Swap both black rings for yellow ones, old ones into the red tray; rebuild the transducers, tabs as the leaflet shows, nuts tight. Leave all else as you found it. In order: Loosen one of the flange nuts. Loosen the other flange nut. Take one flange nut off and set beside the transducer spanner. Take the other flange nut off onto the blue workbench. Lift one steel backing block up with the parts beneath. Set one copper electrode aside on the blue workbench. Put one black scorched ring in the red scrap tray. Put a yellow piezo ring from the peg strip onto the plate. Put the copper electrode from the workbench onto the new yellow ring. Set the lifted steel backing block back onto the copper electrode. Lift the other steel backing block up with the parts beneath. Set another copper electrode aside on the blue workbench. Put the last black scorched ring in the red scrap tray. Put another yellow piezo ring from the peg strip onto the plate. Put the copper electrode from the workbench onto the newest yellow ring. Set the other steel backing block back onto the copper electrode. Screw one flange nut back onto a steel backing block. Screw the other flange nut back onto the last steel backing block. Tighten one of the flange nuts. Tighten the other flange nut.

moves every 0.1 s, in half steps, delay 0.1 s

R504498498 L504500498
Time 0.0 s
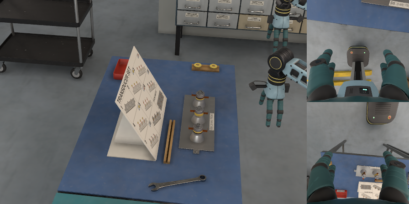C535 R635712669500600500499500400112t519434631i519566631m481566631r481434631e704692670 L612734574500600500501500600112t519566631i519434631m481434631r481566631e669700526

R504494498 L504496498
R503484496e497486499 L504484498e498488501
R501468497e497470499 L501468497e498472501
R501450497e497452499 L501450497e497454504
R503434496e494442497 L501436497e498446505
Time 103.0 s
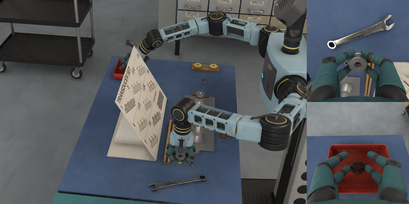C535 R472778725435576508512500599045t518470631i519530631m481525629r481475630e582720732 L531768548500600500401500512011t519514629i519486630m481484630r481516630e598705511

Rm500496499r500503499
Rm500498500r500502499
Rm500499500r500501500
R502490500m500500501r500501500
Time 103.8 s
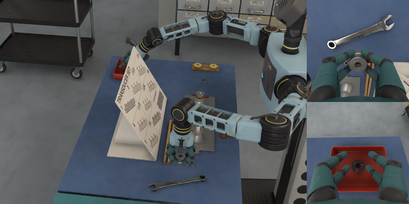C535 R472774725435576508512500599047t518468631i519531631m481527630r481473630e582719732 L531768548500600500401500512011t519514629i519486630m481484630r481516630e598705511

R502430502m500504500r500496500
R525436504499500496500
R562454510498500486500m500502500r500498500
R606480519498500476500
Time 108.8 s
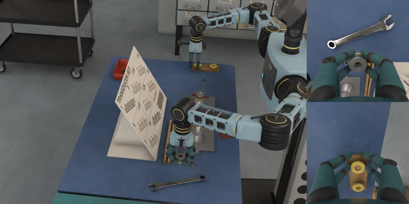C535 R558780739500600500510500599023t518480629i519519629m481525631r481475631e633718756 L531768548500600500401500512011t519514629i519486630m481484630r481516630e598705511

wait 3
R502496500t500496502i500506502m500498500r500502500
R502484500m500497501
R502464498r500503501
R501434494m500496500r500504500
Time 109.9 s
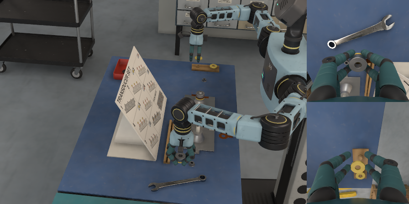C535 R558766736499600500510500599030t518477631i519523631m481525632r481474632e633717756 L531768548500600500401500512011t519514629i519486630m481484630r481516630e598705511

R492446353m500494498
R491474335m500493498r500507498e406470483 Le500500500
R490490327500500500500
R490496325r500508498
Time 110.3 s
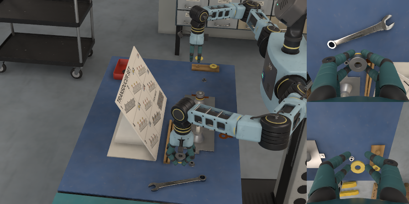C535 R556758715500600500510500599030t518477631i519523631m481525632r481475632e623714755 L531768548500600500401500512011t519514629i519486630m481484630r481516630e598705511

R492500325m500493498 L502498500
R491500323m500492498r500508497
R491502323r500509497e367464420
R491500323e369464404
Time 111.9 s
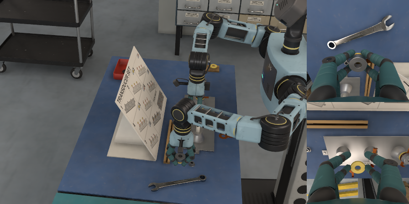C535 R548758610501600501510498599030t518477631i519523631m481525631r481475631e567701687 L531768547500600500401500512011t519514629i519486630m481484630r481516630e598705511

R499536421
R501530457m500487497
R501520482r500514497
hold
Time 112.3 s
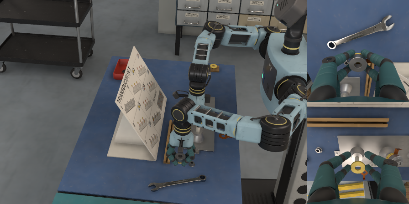C535 R547763598500600501510499599030t518477631i519523631m481525631r481475631e568705672 L531768547500600500401500512011t519514629i519486630m481484630r481516630e598705511

hold
Rm500486497r500514496
hold
Rm500485496
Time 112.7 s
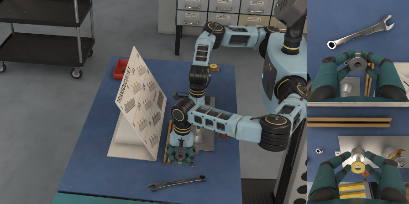C535 R547764597500600500510500599030t518477631i519523631m481525632r481476632e568705671 L531768547500600500401500512011t519514629i519486630m481484630r481516630e598705511

Rr500515495
hold
R501498504m500484495
hold
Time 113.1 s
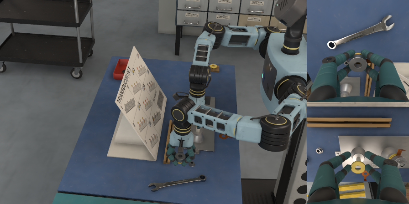C535 R547764597500600500510500599030t518477631i519523631m481525632r481476631e568705671 L531768547500600500401500512011t519514629i519486630m481484630r481516630e598705511

hold
Rr500515495
Rm500483495
Rr500516495
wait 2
Rm500482494
hold
Rr500517495
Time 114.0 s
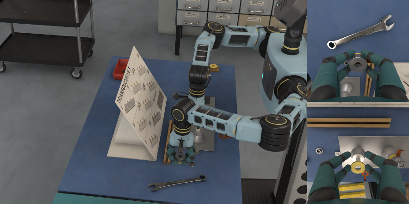C535 R547763598500600500510500599030t518477631i519523631m481524632r481476631e568705672 L531768547500600500401500512011t519514629i519486630m481484630r481516630e598705511

hold
Rm500482494r500517494
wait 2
R503500504m500481494r500518494
R503504506
R503512506
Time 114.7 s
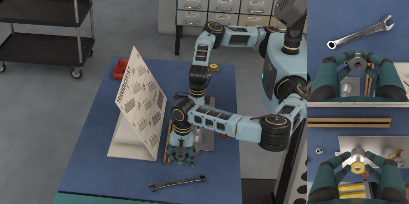C535 R547764598500600500510500599030t518477631i519523631m481524631r481476631e568705672 L531768547500600500401500512011t519514629i519486630m481484630r481516630e598705511

R503520504m500481493
R503528504
R502530502r500519494
R502532502m500481493
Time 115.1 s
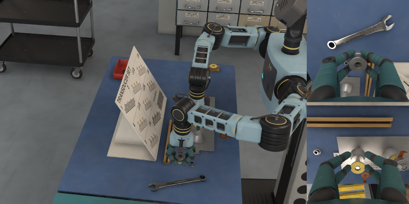C535 R547767598500600500511500599030t518477631i519523631m481524631r481476631e568707672 L531768547500600500401500512011t519514629i519486630m481484630r481516630e598705511

R502532502
R502530502m500480493
R503528504
Rr500520494
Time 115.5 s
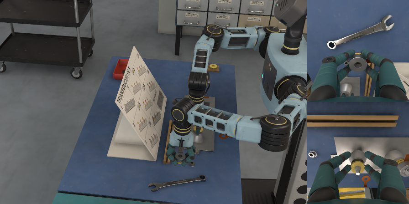C535 R547772598500600500510500599030t518477631i519523631m481524631r481476631e568709672 L531768547500600500401500512011t519514629i519486630m481484630r481516630e598705511

hold
R502504502
hold
Rr500521493
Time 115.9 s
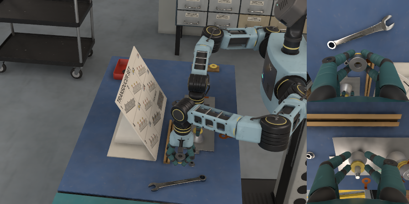C535 R547774598500600500510500599030t518477631i519523631m481524631r481476631e567710672 L531768547500600500401500512011t519514629i519486630m481484630r481516630e598705511

hold
Rt500494500i500506500m500486495r500515495
Rt500492500i500508500m500489496r500512495
Rm500490496r500511496
Rm500491496r500510496
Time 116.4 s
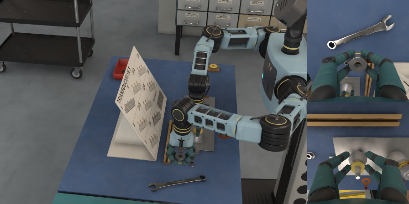C535 R547774598500600500510500599039t518472631i519527631m481524631r481476631e567710672 L531768547500600500401500512011t519514629i519486630m481484630r481516630e598705511

Rm500492497r500509497
Rm500493498r500507497
Rm500495498r500506498
Rm500496499r500505498
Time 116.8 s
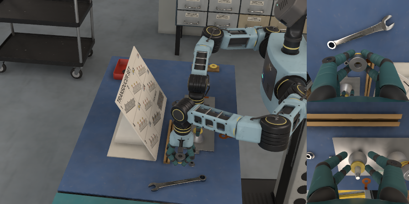C535 R547774598500600500510500599046t518469631i519531631m481525630r481475630e567710672 L531768547500600500401500512011t519514629i519486630m481484630r481516630e598705511

R502496502m500497499r500504499
R502482502m500498500r500503500
R502466502m500499500r500502500
R505444503m500499500r500501500
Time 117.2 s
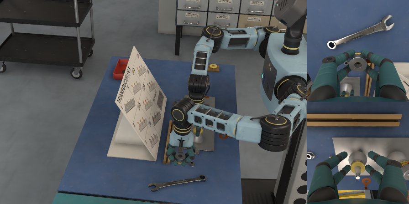C535 R547773598500600500510500599046t518469631i519531631m481525630r481475630e568710672 L531768547500600500401500512011t519514629i519486630m481484630r481516630e598705511

R509426503498506500500m500501500r500501500
R527408506490528500500r500499500
R552400506480554499500m500504501r500497501
R578420507467582495500m500504501r500495501
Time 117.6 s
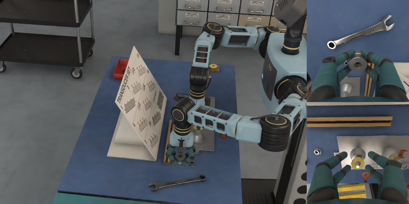C535 R548764598499600499514501599046t518469631i519531631m481526630r481475630e568705673 L531768547500600500401500512011t519514629i519486630m481484630r481516630e598705511

R597448509460602490500m500504501r500495501e498466589
R609476511454614481500
R613490510451620474500
R617498509448620466500
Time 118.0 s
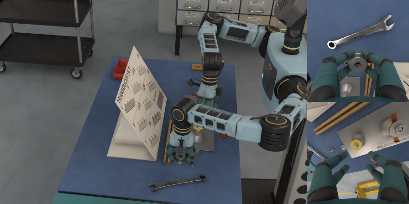C535 R560754598497598481557518581046t518469631i519531631m481530631r481470631e568699685 L531768548500600500401500512011t519514629i519486630m481484630r481516630e598705511

R617504509447618458500
R615524510448612452500
R609548511449600450500
R588580508460576456500
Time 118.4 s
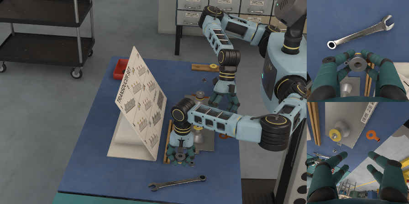C535 R576754599493590458595519526046t518469631i519531631m481531631r481469631e569698697 L531768547500600500401500512011t519514629i519486630m481484630r481516630e598705511

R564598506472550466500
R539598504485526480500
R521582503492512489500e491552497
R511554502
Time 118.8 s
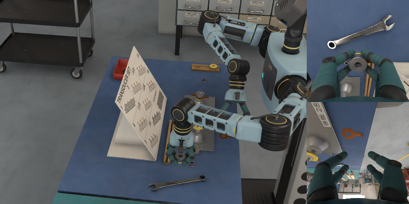C535 R587767599493583444600502490046t518469631i519531631m481531631r481469631e567707701 L531768547500600500401500512011t519514629i519486630m481484630r481516630e598705511

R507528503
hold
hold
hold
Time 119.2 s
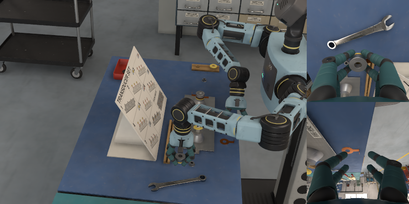C535 R588774599494582443599500488046t518469631i519531631m481531631r481469631e567711700 L531768547500600500401500512011t519514629i519486630m481484630r481516630e598705511

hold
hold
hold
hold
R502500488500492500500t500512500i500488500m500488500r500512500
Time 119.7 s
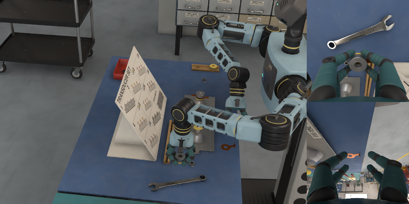C535 R588774599494582443599500488046t518469631i519531631m481531631r481469631e567711700 L531768547500600500401500512011t519514629i519486630m481484630r481516630e598705511

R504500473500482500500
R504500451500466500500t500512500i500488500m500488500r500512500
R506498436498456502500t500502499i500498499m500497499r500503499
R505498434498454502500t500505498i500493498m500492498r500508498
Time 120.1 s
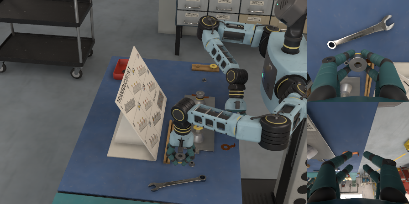C535 R589774595500582443600499499022t518481631i519519631m481519631r481481631e566711697 L531768547500600500401500512011t519514629i519486630m481484630r481516630e598705511

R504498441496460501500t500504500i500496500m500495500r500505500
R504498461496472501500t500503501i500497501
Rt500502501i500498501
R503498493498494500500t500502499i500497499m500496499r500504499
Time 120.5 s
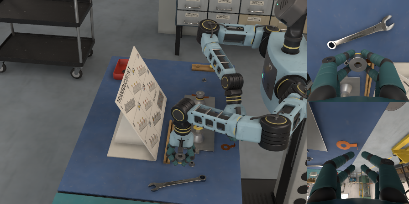C535 R589774586511582444598500519015t518485631i519516631m481514631r481485631e566711690 L531768547500600500401500512011t519514629i519486630m481484630r481516630e598705511

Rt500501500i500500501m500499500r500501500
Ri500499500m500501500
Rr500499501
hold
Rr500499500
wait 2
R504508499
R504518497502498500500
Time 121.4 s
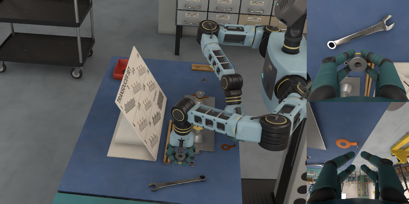C535 R589774585512582443598500520012t518486631i519514631m481514631r481486631e565712689 L531768547500600500401500512011t519514629i519486630m481484630r481516630e598705511

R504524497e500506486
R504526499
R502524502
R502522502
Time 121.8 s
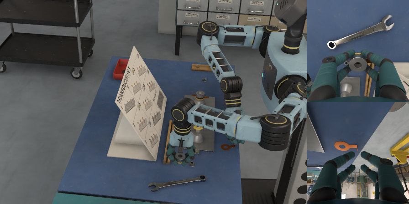C535 R590777585512582444598500521012t518486631i519514631m481514631r481486631e565713688 L531768547500600500401500512011t519514629i519486630m481484630r481516630e598705511

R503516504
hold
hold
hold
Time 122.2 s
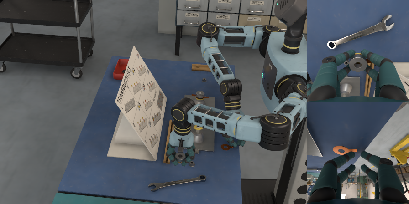C535 R590780585512582444598500521012t518486631i519514631m481514631r481486631e565714687 L531768547500600500401500512011t519514629i519486630m481484630r481516630e598705511

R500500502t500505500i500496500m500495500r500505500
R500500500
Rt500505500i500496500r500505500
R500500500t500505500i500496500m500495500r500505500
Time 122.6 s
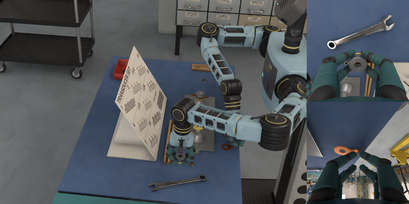C535 R589780585512582444598500521005t518490631i519511631m481511631r481490631e565714687 L531768547500600500401500512011t519514629i519486630m481484630r481516630e598705511

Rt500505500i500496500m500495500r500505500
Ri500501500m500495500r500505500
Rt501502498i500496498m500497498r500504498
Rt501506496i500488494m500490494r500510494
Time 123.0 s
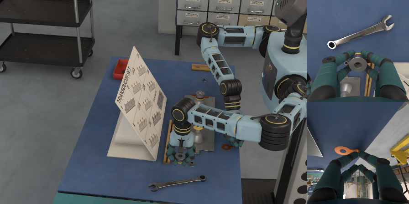C535 R589780585512582444598500521000t518495631i519510631m481507632r481493632e565714687 L531768547500600500401500512011t519514629i519486630m481484630r481516630e598705511

R502500502t500510494i500481490m500483490r500517490
R502498502t500506497i500488495m500488494r500511494
R502486502t500503499i500494498m500494497r500506497
R502472502
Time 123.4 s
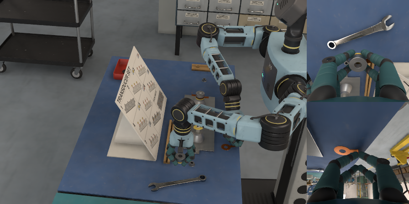C535 R589780585512582444598500521000t518495630i519508630m481506630r481495630e565714687 L531768547500600500401500512011t519514629i519486630m481484630r481516630e598705511

R500448502i500493497
R499428504
R489406506500504500500
R477390510500508500500
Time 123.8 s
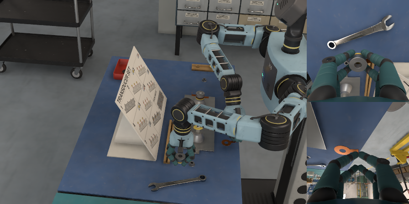C535 R589773585512582444598500521000t519495630i519508630m481506630r481494630e565711688 L531768547500600500401500512011t519514629i519486630m481484630r481516630e598705511

R450392518500516500500t500505498i500491496m500491496r500509496
R427404526500524500500t500507497i500489495m500489495r500511495
R402436534500530500500t500508496i501487494m500487494r500512494
R390466536500534500500t500509496i501486493m500486493r500514493
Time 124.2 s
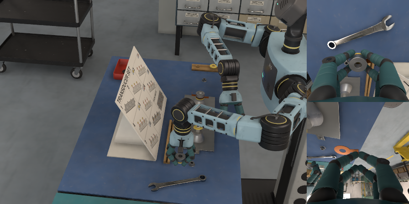C535 R581757587507582444599500512000t519495630i519508630m481506630r481495630e566705693 L531768547500600500401500512011t519514629i519486630m481484630r481516630e598705511

R394494536500534500500t500510495i501484492m500484492r500516492e508494537
R408512531500530502500t500506497i501490495m500490495r500510495
R435524525498522502500t500503499i501493497m500494497r500506497
R458526517498514502500i501493497
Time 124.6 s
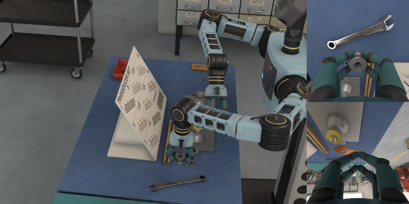C535 R565756592498582443600500496000t519495630i519508630m481506630r481495630e568703699 L531768547500600500401500512011t519514629i519486630m481484630r481516630e598705511

R481522509i501493497
R493514505i501493497
Ri501493497
hold
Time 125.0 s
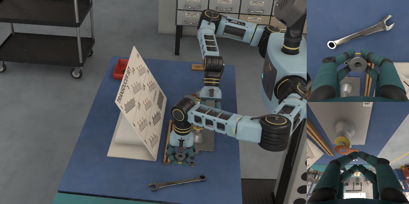C535 R561759594495582443600500491000t519495630i519508630m481506630r481494630e568705701 L531768547500600500401500512011t519514629i519486630m481484630r481516630e598705511

hold
Ri501493497
Ri501494497
Ri501494497
Ri501493497
Ri501493497m500493497r500507497
Ri501493497
Ri502493497
Ri502493497
Ri502493497
Ri502493497
Ri502493497
R504502501503502506500i502493497
R504504501506504511500i502493497
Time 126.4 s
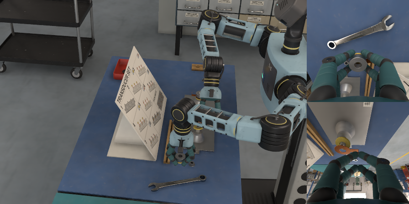C535 R561759594495582443600500491000t519495630i519508630m481506630r481494630e568705701 L531768547500600500401500512011t519514629i519486630m481484630r481516630e598705511

R504512501506504511500i502493497
R504516501i502493497
R502522502i502493497
R502522502i502493497
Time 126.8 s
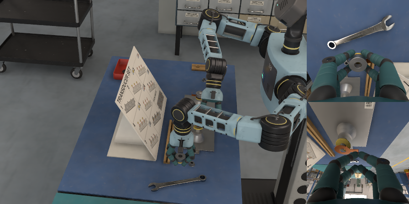C535 R561761593490583445599505490000t519495630i519508630m481506630r481494630e568703699 L531768547500600500401500512011t519514629i519486630m481484630r481516630e598705511

R502518502i502493497
Ri502493497
Ri502493497
Ri502493497
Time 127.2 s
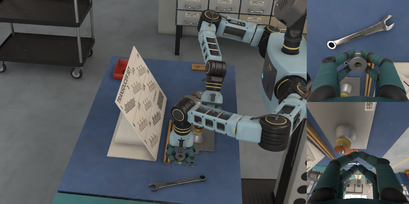C535 R561764593490583445599506489000t519495630i519508630m481506630r481494630e568704699 L531768547500600500401500512011t519514629i519486630m481484630r481516630e598705511

Ri502493497
Rt500505498i502493497
Ri502493498
R500498502i503493497
R498500502i503493497
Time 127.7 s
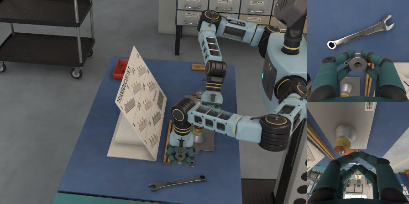C535 R561764593490583445599506489000t519495630i519508630m481506630r481494630e567704699 L531768547500600500401500512011t519514629i519486630m481484630r481516630e598705511

R498504502i503493497
R500510502i503493497
R500516502i503493497
R502518502i503493497
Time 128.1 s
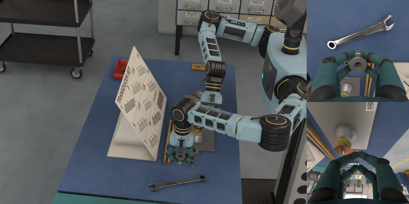C535 R561764593490583445599506489000t519495630i519508631m481506630r481494630e567705699 L531768547500600500401500512011t519514629i519486630m481484630r481516630e598705511

R502520502i503493497
R502518502i503493497
R502514502i503493497
Rt499504498i503493497
